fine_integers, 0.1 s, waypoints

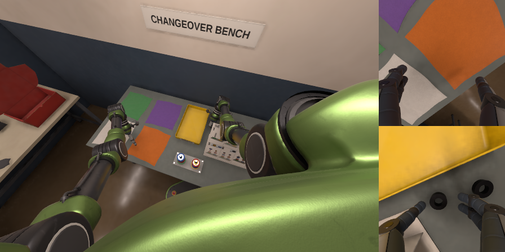R 503 -403 44, 1 -1 -100, 53 -85 1, 61, tips 0 -40 145, 12 38 146, -12 39 146. L 599 220 124, 0 0 -100, -100 0 0, 126, tips 0 75 145, 12 -74 147, -12 -74 147. Base. Head -22 62. Camera 95 -25 981, 43 -17 -88, -37 -93 0
50342,-40332,4373,30116,8550,175,6119,0,-3980,14549,1152,3836,14639,-1151,3862,14648,59950,21952,12360,22205,-22207,-35,12610,0,7518,14543,1152,-7410,14652,-1151,-7410,14652,0,0,0,-3825,10830

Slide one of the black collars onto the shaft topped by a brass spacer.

49512,-39971,1988,30250,8464,-35,6125,0,-4006,14550,1151,3777,14643,-1151,3802,14656,59950,21969,12361,22208,-22213,-14,12610,0,7519,14542,1151,-7410,14652,-1152,-7410,14652,-12,51,6,-3855,10815
